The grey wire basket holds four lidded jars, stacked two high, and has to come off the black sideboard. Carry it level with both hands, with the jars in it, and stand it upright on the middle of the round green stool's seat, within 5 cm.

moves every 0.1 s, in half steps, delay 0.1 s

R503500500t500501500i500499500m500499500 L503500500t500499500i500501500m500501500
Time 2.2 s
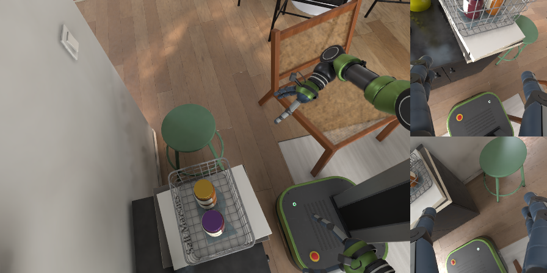C563 R554686374433574496521524595126t500425646i512574647m488574647e616608319 L562686255435570530526483595126t500575645i512426647m488426647e669603231

R497500497t500509500i500491500m500491500 L500500500500498500500t500491500i500509500m500509500
R485498489498498501500t500512500i500488500m500488500 L493498501500496500500t500488500i500512500m500512500
R460494471498496504500t500511500i500489500m500489500 L477494501498490501500t500489500i500511500m500511500
R431488451499492506500t500510499i500490499m500490499 L464488501497482503500t500489500i500511500m500511500
R410484434498490507500t500511500i500489500m500489500 L453484500496476501500t500489500i500511500m500511500
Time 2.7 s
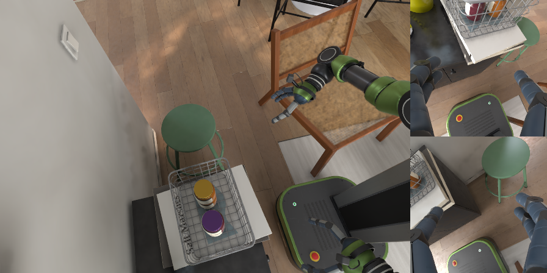C563 R550685371432573495520525595106t500437646i512561647m488561647e617608319 L559685255434570527522484596107t500563646i512439647m488439647e669603230

R402482428498490507500t500511500i500489500m500489500 L449482501496474501500t500489500i500511500m500511500
R401480426498490510500t500512500i500488500m500488500 L446480500496474501500t500489500i500511500m500511500
R399480425498490510500t500511500i500489500m500489500 L446482500497474503500t500489500i500511500m500511500
R399480425498488510500t500511500i500489500m500489500 L446482500497474503500t500489500i500511500m500511500
R398480426498488510500t500511500i500488500m500488500 L446482500497474503500t500489500i500511500m500511500
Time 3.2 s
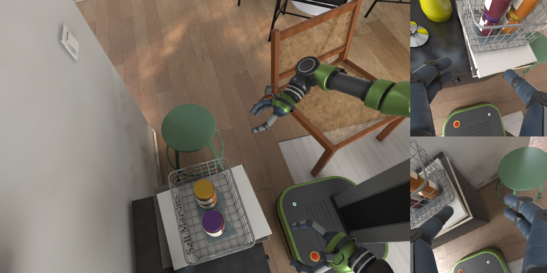C563 R528681356430570489512526596073t500454646i512544647m488544647e623608321 L548681254430570512504487599074t500546646i512455647m488455647e666604224

R398480426496488508500i500493500m500493500 L446480500496474501500t500489500i500512500m500512500
R398480426496490508500t500509498i500493499m500493499 L444480502496474501500t500495499i500504499m500504499
R398480426496490508500t500503500i500496500m500496500 L446480500496474501500t500484497i500512498m500512498
R398480426498490510500t500509499i500493499m500493499 L446482500496474501500t500496499i500503499m500503499
R397480425498488510500t500519495i500485497m500485497 L447482502496474501500t500486497i500511498m500511498
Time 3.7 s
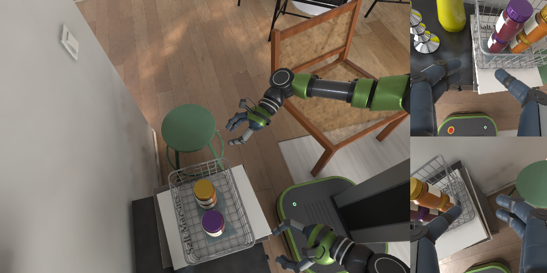C563 R508678342427567483504528596051t500466645i512534646m488534646e621609330 L537677254429570498487489599049t500533645i512467646m488467646e660606221

R397480425498488510500t500506499i500495499m500495499 L446482500495474504500t500505501i500498501m500498501
R397480425496488508500t500494501i500503501m500503501 L447482502497474503500
R398480426496488508500t500489503 L447480502497474503500
R406482433496490508500 L453482503496474501500
R420484441498492507500 L460484502496478501500
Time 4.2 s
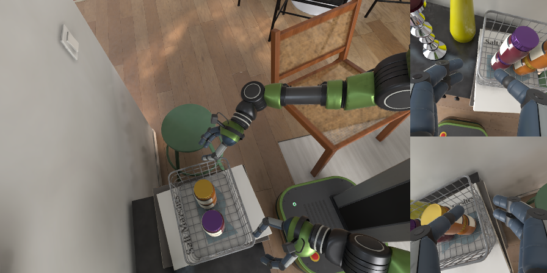C563 R483673324425561475493530595044t500469645i512530646m488530646e606610336 L523673254430569481467492594046t500532645i512469646m488469646e650608222

R442490455498494504500 L471488503497484500500
R462492469 L481490502498490501500
R482496484500496503500 L493494504500494500500
R494496492
L503500503500498500500
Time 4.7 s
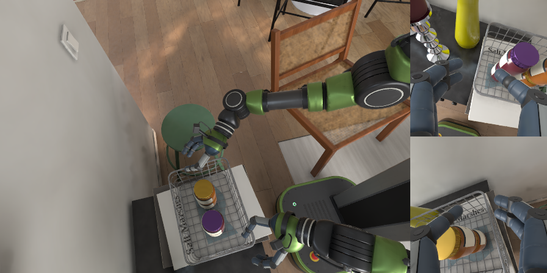C563 R472671317424559472489530595046t500468645i512531647m488531647e594608338 L517671254432568473458493591047t500533645i512469647m488469647e644609223

hold
hold
hold
L504500505
hold
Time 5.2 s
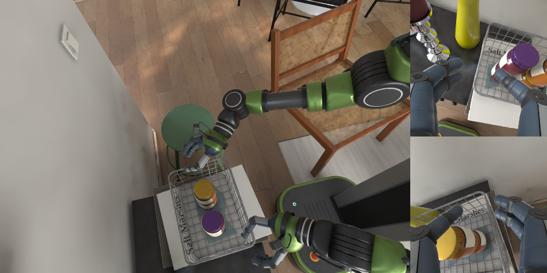C563 R472671316424559471488530595046t500468645i512531647m488531647e593608338 L517671254432568473457493590047t500533645i512469647m488469647e644609223

hold
Re471502503 L505500503e479512509
R503498500 Le481516508
hold
Re476514502 Le481520508
